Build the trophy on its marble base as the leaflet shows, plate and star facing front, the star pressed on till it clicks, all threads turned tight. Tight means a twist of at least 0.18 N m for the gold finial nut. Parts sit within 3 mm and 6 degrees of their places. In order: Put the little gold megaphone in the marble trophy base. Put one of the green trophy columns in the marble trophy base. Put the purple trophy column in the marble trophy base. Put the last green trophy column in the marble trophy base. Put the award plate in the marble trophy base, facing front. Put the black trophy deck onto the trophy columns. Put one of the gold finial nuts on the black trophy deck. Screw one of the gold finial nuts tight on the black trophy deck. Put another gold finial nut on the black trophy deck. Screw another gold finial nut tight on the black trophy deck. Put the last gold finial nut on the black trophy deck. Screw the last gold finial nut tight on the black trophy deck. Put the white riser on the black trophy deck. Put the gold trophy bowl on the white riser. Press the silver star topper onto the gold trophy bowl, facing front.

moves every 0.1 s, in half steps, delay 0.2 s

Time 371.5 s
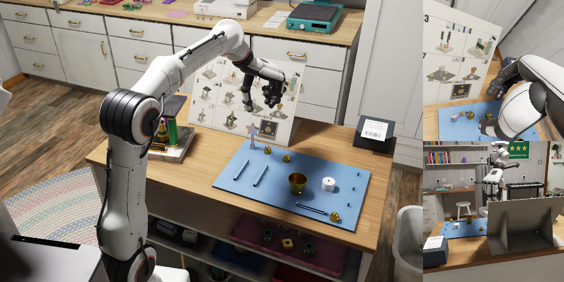C537 R535671520499600499590501544046t521530677i534597678m509598678r486558594l470555585e454606413

R513592495501486498500t500502500i500501500m500501500r500499500l501500500
R510592498503488499500t500507499i500499500m500499500r500500499l500500499
R505588498503490499500t499496502i501505501m500505502r500500502l500500502
R501574498503494499500m500502501l500500501
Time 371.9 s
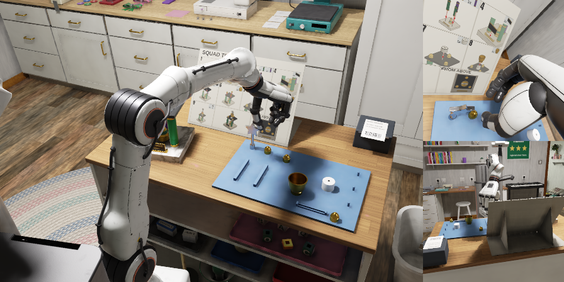C537 R540690519500600499585501553036t522538676i533595677m509595677r486557593l470555584e456607414

R498554499
R498532499t500499500i500501500
R498514499
hold
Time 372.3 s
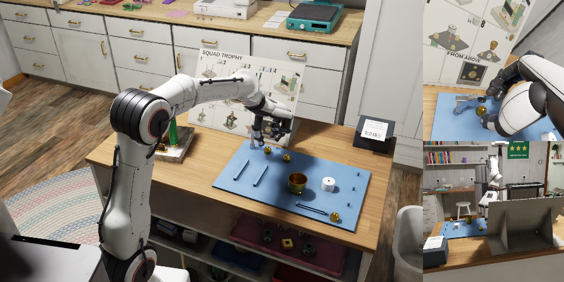C537 R540702519500600500583500556040t521536677i534597678m509597678r486557594l470555584e458608416

hold
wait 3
R497502501
R495502502
hold
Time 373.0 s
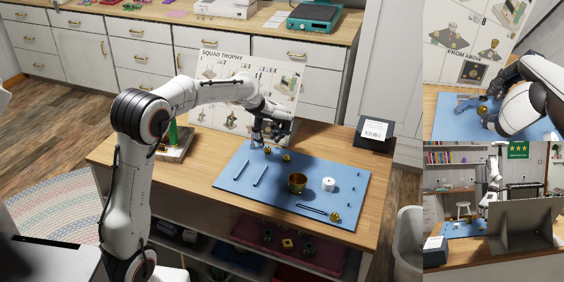C537 R540702519500600500583500555040t521536677i534597678m509597678r486557594l470555584e458608416

R498500499
hold
R501504498t500503500i500497500m500497500
R499520497t500506500i500495500m500495500
R498536495m500495500
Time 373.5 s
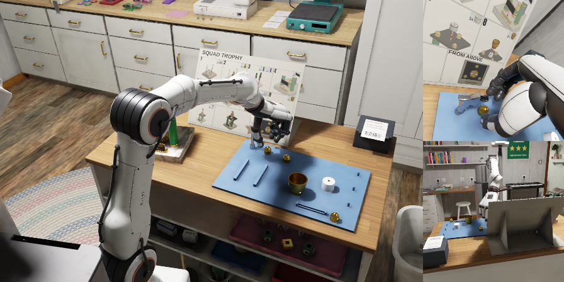C537 R540702519500600500583500555040t521536677i534597678m509597678r486557594l470555584e458608416

R498542495t500505500i500495500m500494500
R500538496t500504500i500495500m500495500
R499524497t500504500i500495500m500494500
R498508499500498500500t500504500i500495500m500494500
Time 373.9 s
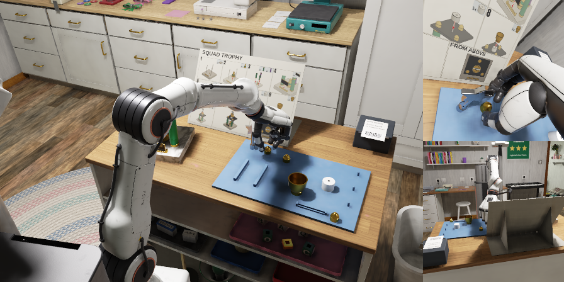C537 R540710518500600500583500555027t521542677i534591678m509590678r486557594l470555584e459609417

Rt500505500i500495500m500494500
Rt500505500i500495500m500494500
Rt500504499i499498500m500497499
Rt501514495i498494497m500494496r500500497l500501497
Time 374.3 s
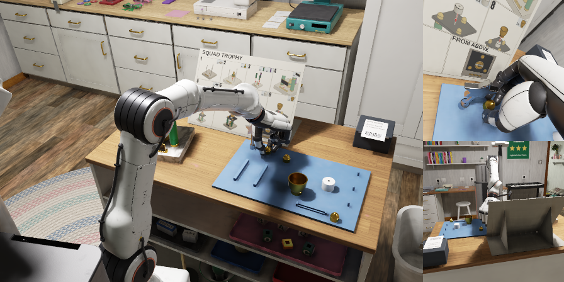C537 R540711518500600500583500556018t522546677i534586678m509584679r486557594l470555584e459609418

Rt502523492i498490496m499490494r500500496l501501496
Rt502525491i498488495m499488494r500500496
R498498499i498488496r500500496l501501496
R498482499r500500496
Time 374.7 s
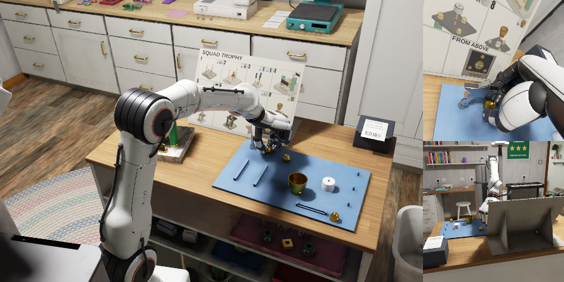C537 R540711518500600500583500556015t522548676i534585678m509583678r486557590l470556581e459609418

R497462501r500501496l501501497
R497440501500492500500r500501496l500501497
R495424502500484500500
R490416502500480500500r500501496l500501497
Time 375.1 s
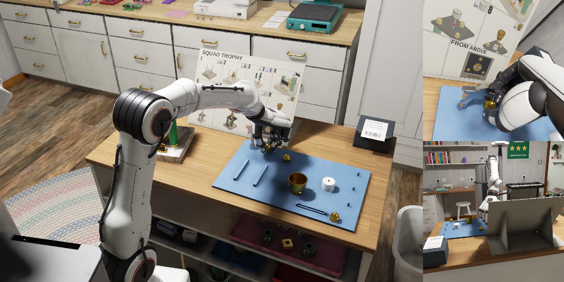C537 R539706518500600500582500557015t522548676i534585678m508583678r486558586l470557577e458608415

R487410505500474500500
R480410506500470500500r499501497l500501497
R473412509500468500500
R462416515499466502500r499502498
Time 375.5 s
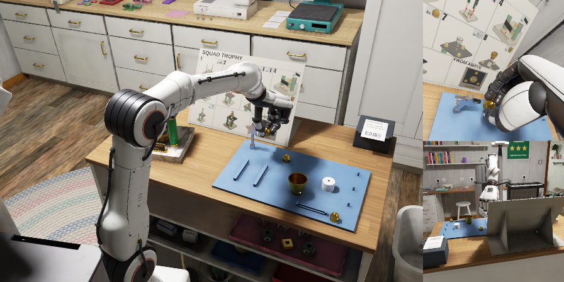C537 R537687519500600500571500570015t522548676i534585678m508583678r486559582l469559574e455606410

R451422519499464502500
R439436521499464502500
R430448526500462500500
R424466530501462503500
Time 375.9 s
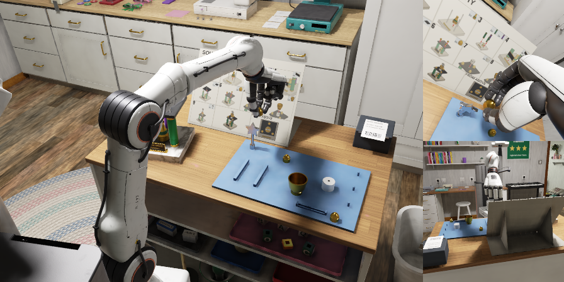C537 R527668523501600499548500588015t522548676i534585678m508583678r485560580l469559572e453605409

R421482531501464503500
R418492532499462502500
R416500531499462502500
R416506533501462503500
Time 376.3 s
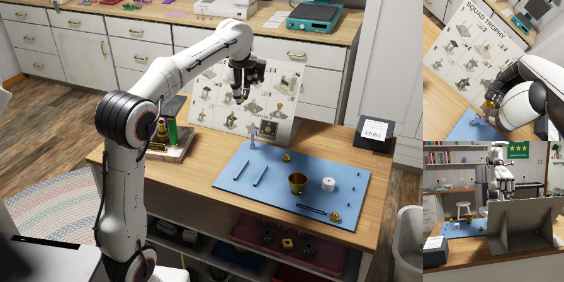C537 R512662529501600500525500597015t522548676i534585678m508583678r485560580l469559572e452605410

R416506533501464503500
R413506534501462503500
R412506535499462502500
R409506536499462502500
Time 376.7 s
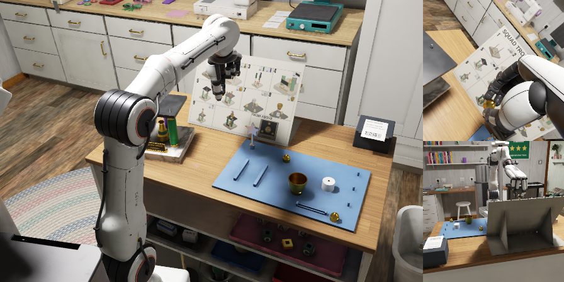C537 R492662537502600500493500600015t522548676i534585678m508583678r485560580l469559572e451606413

R405508536501464503500
R402508537501466503500
R399508540499466502500
R399508538501468503500
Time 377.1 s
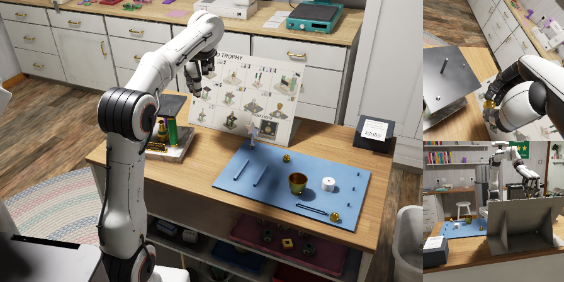C537 R474663545502600500469501595015t522548676i534585678m508583678r485560580l469559572e450608420

R407510535501474503500t501523493i498487496r500501499
R430510526501484503500
R452512517
R474508508
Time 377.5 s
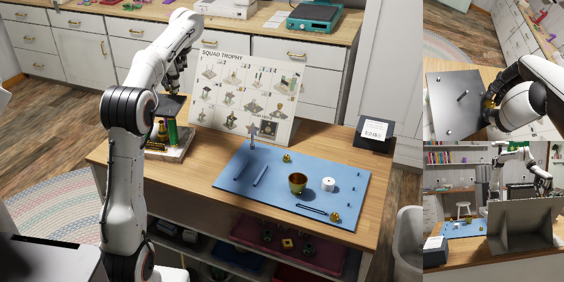C537 R454664553502600500449501586015t521548676i534585678m508583678r486561580l469559572e448611428

hold
hold
hold
hold
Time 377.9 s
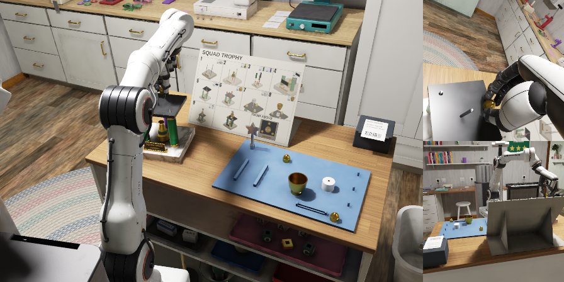C537 R449666555501600500448501585015t521548676i534584678m508583678r486561579l469559572e448611428

hold
R502500496
hold
hold
hold
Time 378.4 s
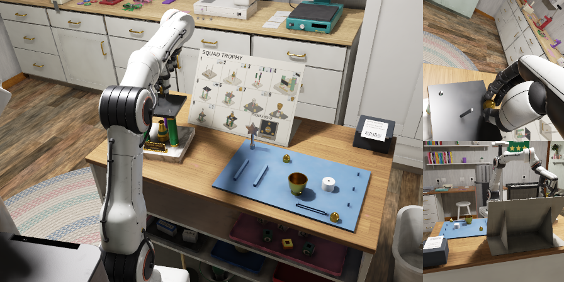C537 R449666554501600500448500585015t521548676i534584678m508583678r486561579l469559572e448611428

R504502502497500501500
R505504504
R503506504
R500506500
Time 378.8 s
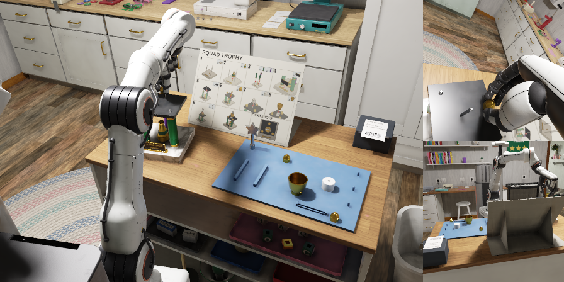C537 R450666555500600499448501585015t521548676i534584678m508583678r486561579l469559572e448612430

R499506497
R499510497
R499510497
R500512500
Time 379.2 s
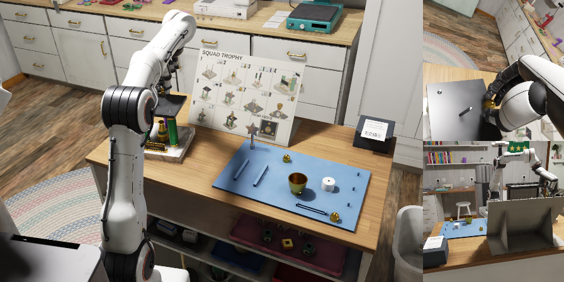C537 R450667555500600499448501585015t521548676i534584678m508583678r486561579l469559572e448612430

R500510500
R501510498
hold
hold
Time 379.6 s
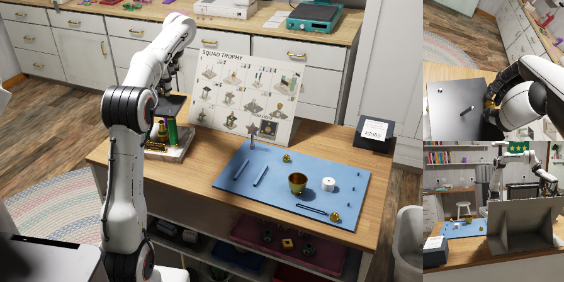C537 R450669555500600499448501585014t521548677i534584678m508583678r486561579l469559572e448612430

R499504497t501512497i498494498m500494498
R500504496502500501500t500499500i500499500m500499500
R500502496i500501500m500501500
Rt500499500i500502500m500502500
Rt500498500i500502500
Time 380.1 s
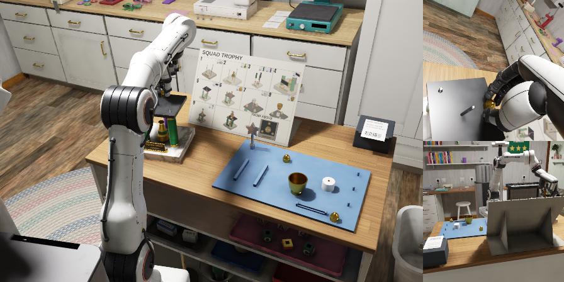C537 R450669555500600500448500585017t521547677i534585678m508584678r486561579l469559572e448611429

Rt500497500i500502500m500502500
Rt500493500i500507500m500508500r500498505l501498504
Rm500509500l500498504
Rt501497500i499504500r500496506l501497508
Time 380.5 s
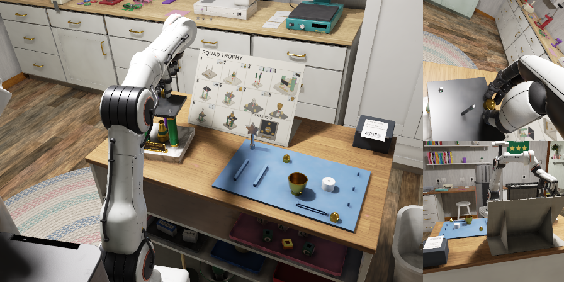C537 R450670555500600500448500585024t521543677i534589678m508588678r486560580l469559573e448612429

R496500500m500501500r500498507l500499505
R477500507r500499506l501500505
R456500517r500500506l501500502
R455500529r500500503l501500502
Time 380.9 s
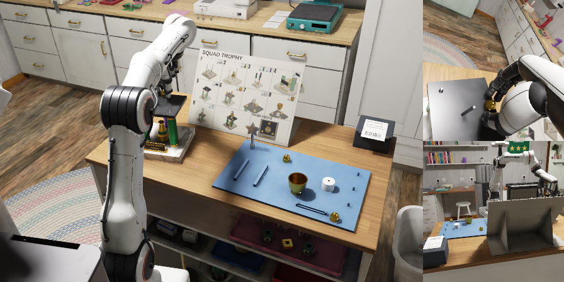C537 R448670556499600500448500585033t521540677i533593678m508594678r486557589l469556581e448612429

R465500541r500500503l500500502
R486502549t497508499l500500502
R509502546t495507498
R531502524t496504499l501499501
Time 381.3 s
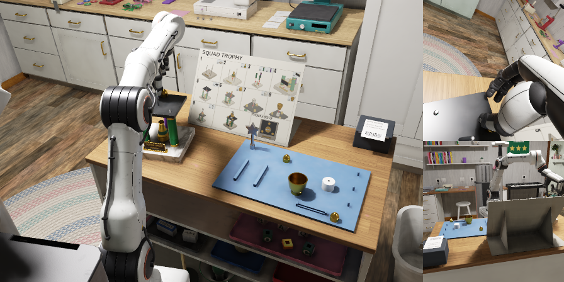C537 R441669565500600499448501586032t522540677i533593678m508593678r486557593l469556584e446616437

R540500495t499500500
R541498471t501498501
R530500457t501496501
R509502453t503491502
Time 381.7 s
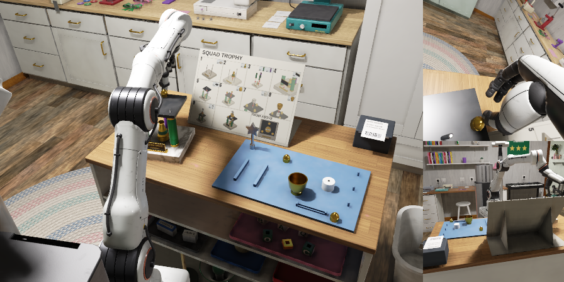C537 R448669565500600500448500585024t519548675i533593678m508593678r486557594l470555584e449617439

R487504458t505489502
R466504473t508493501
R457502493t508498500
R458502518t505501500
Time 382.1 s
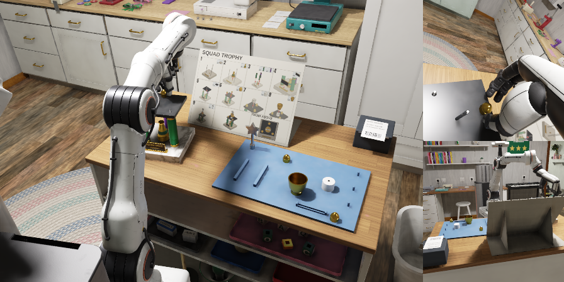C537 R447669557500600500448500585037t520535677i533593678m508593678r486557594l470555584e448612430

R468502538t502503500
R486502547t499505500
R508502544t497505499
R529502523t495504499
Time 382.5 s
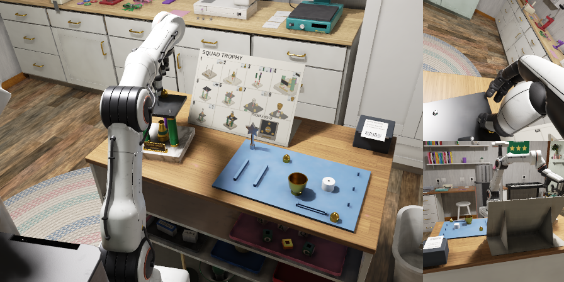C537 R441669564500600499448501585035t527537677i533593678m508593678r486557594l470555584e446616437

R540500495t497502500
R541498471503500499500t497500500
R532502456t498495501
R513502451t500489502
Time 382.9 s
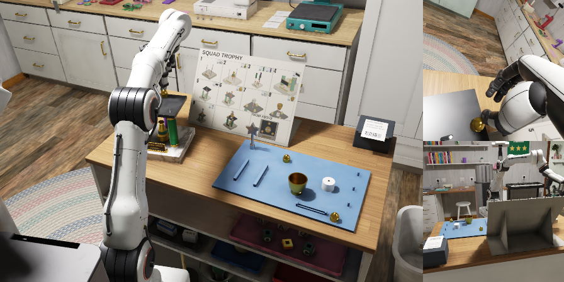C537 R448669565500600500448500585023t521549675i533593678m508593678r486557594l470555584e449617439

R488504456t504486503
R465504472t507490502
R457502493t507497501
R461500517t504501500
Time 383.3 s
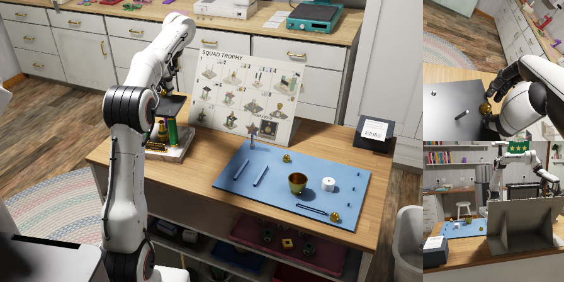C537 R447669557500600500448500585038t520534677i533593678m508593678r486557594l470555584e447612430

R469500536t502504500
R485502546t499507499
R505504545t496509499
R528502525t494507498
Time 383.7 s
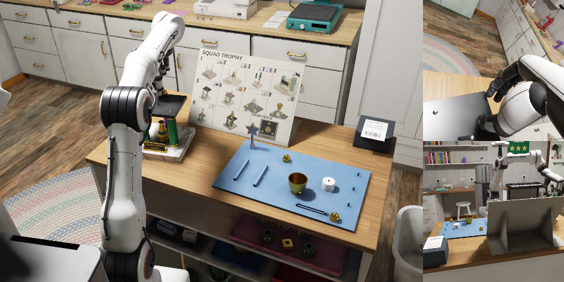C537 R440669564500600499448501585037t528535678i533593678m508593678r486557594l470555584e446616437

R541502498t496503499
R541498471
R532500456t499496501
R510502452t502491502
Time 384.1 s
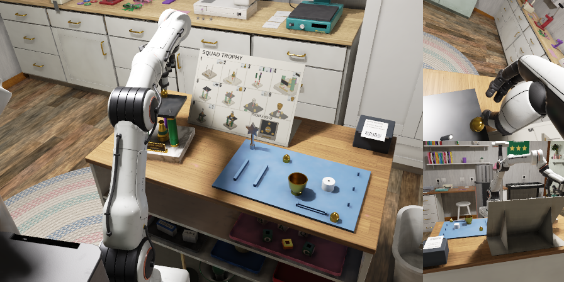C537 R448669565500600500448500585025t519547675i533593678m508593678r486557594l470555584e449617438

R487504458t504489503
R466504473t507492502
R457502493t507498501
R458502518t505502500
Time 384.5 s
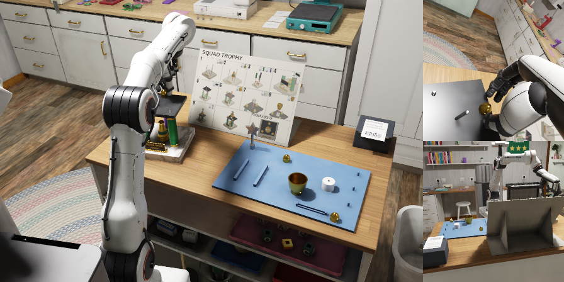C537 R447669557500600501448500585037t520535678i533593678m508593678r486557594l470555584e447612430

R467502537t503505499
R485504546t500508499
R505502545t496509498
R528502525t494506499
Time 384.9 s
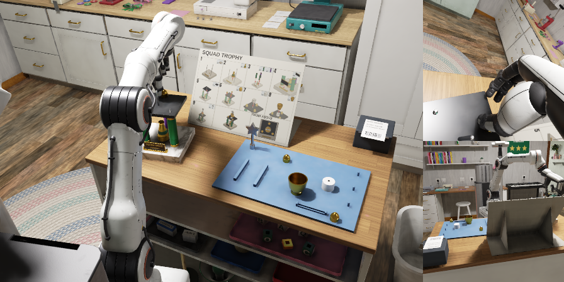C537 R441669564501600499448501585036t528536677i533593678m508593678r486557594l470555584e446616437

R541500498t496502499
R541500471t498500500
R530500457t499496501
R510502452t501491502
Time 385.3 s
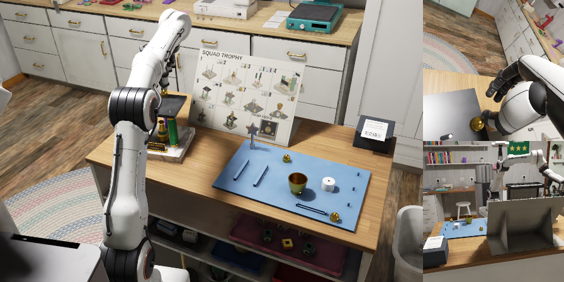C537 R448669565500600500448500585024t520548675i533593678m508593678r486557594l470555584e449617438

R486504455t504488503
R466504473t507491502
R457504493t508497501
R458502518
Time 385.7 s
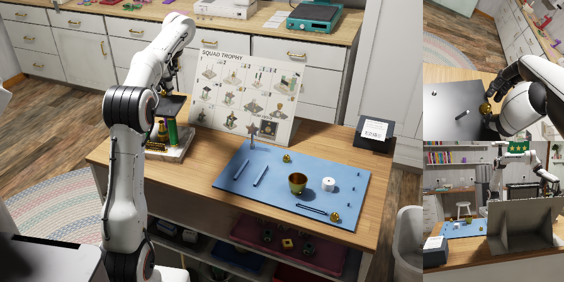C537 R447669557500600501448500585037t520535677i533593678m508593678r486557594l470555584e447612430

R467502537t502504500
R486502547t499506499
R507502546t496507499
R529502523t495504499
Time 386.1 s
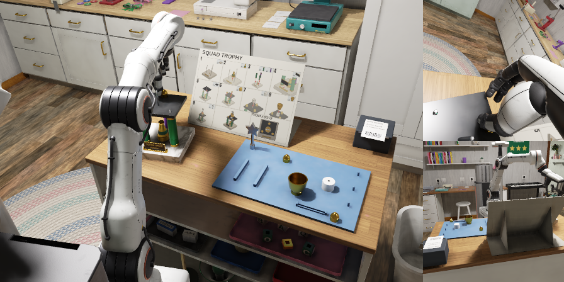C537 R441669564501600499448501585035t527537678i533593678m508593678r486557594l470555584e446616437

R540502495t497502500
R541500471
R532500456t498495501
R516500443t500489502
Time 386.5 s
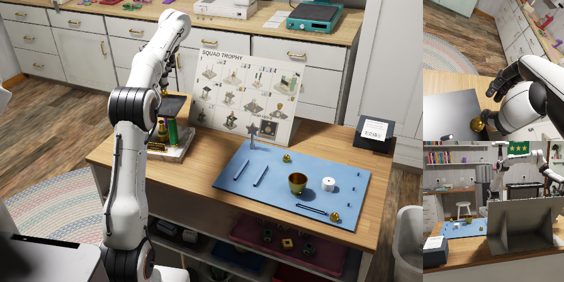C537 R448670565500600500448500585023t521549675i533593678m508593678r486557594l470555584e449617438

R499504442t504486503
R492504461t506490502
R496502485t502498500
Rt500502499
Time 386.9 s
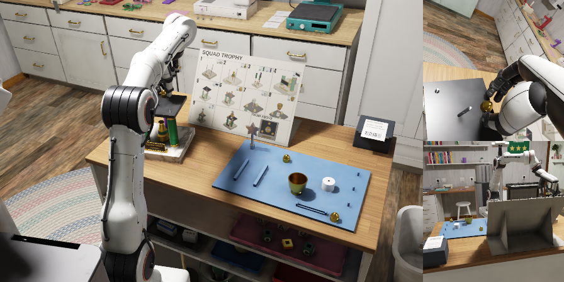C537 R450669555500600501448499585036t521537677i533593678m508593678r486557594l470555584e448611429

Rt499504499
R497502501
R494502508
R487502514
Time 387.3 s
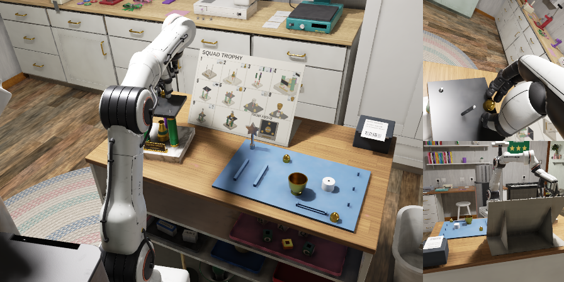C537 R449669555500600500448500585033t521539677i533593678m508593678r486557594l470555584e448611429

R475502510
R463502507
R461502521
R466500539t502509499
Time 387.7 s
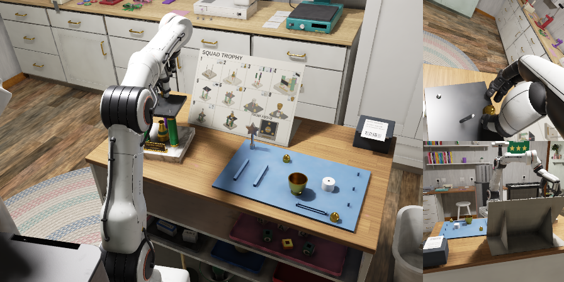C537 R445670557500600500448501585040t520533677i533593678m508593678r486557594l470555584e447612431

R486502549t499513498
R509502546t496512498
R529502523t497504499
R539500497t499498501
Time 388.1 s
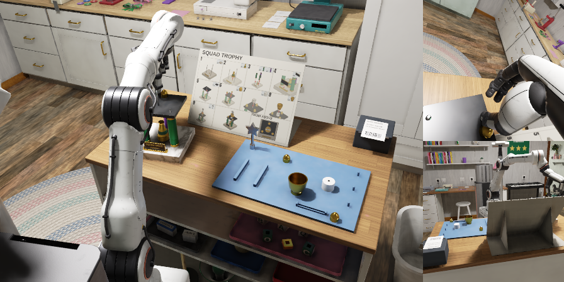C537 R442670567501600499448501585030t522543676i533593678m508593678r486557594l470555584e447618440

R541498471t500496501
R530500457
R510502452t502492501
R488504456t504490502
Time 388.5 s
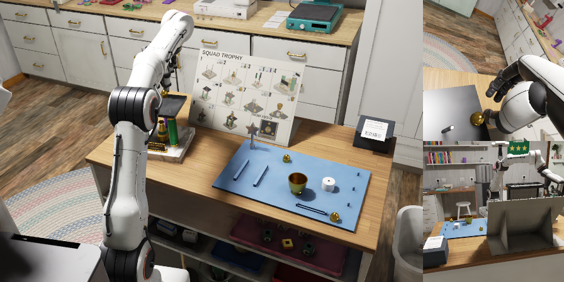C537 R449669563501600501448500585025t518547675i533593678m508593678r486557594l470555584e449616436

R466504473t507491502
R457504493t508497501
R458502518t507502500
R466502539t503505499
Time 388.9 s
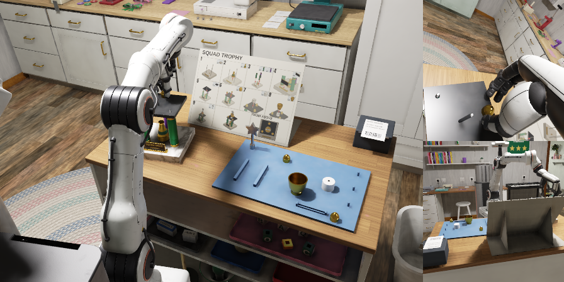C537 R445670557500600500448500585040t522532678i533593678m508593678r486557594l470555584e447612430

R483502549t500508499
R504502546t497509499
R528502525t495506499
R541502498t496502500
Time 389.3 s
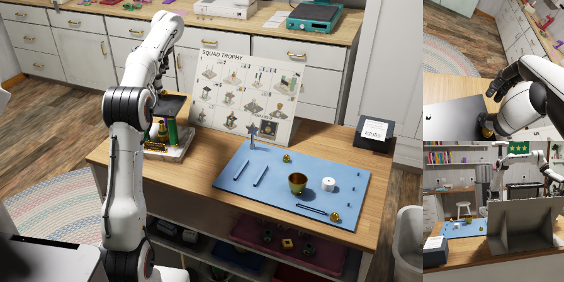C537 R441669567501600499448501585033t525539677i533593678m508593678r486557594l470555584e447618440

R541500471t497499500
R531500455
R510500452t501492502
R488504456t504489502
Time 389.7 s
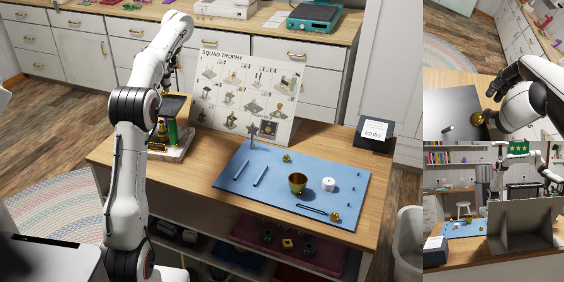C537 R450669563501600501448500585024t518548675i533593678m508593678r486557594l470555584e449616436

R466504473t506491502
R455504492t507497501
R457502519t505501500
R466502539t503505499
